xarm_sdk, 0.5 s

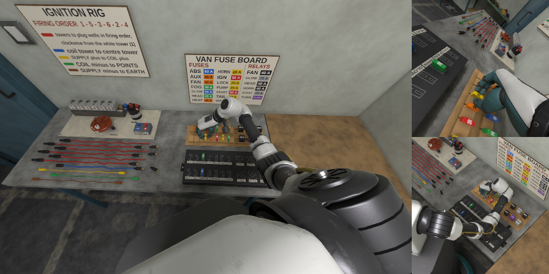R 489 -234 44, 0 0 -100, 46 89 0, 14, tips 15 32 124, 24 61 126, 6 61 126, -10 40 66, -21 39 60. Base. Head -25 55. Camera 57 -35 720, 52 -24 -82, -42 -91 0
arm.set_servo_cartesian([489.1, -233.7, 44.0, -179.8, -0.1, 152.7])
arm.set_gripper_position(123)
arm.move_thumb(15.3, 32.0, 124.3)
arm.move_index(24.0, 61.0, 125.6)
arm.move_middle(6.2, 60.6, 125.5)
arm.move_ring(-10.0, 40.4, 65.8)
arm.move_little(-21.0, 39.1, 59.7)
base.move(0.0, 0.0, 0.0)
head.move(-25.0, 55.1)

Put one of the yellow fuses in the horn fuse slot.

arm.set_servo_cartesian([489.1, -233.6, 44.0, -179.8, -0.1, 152.7])
arm.set_gripper_position(0)
arm.move_thumb(15.3, 39.6, 123.0)
arm.move_index(23.4, 53.2, 124.1)
arm.move_middle(6.3, 54.3, 123.9)
arm.move_ring(-10.1, 39.8, 64.9)
arm.move_little(-21.0, 39.1, 59.1)
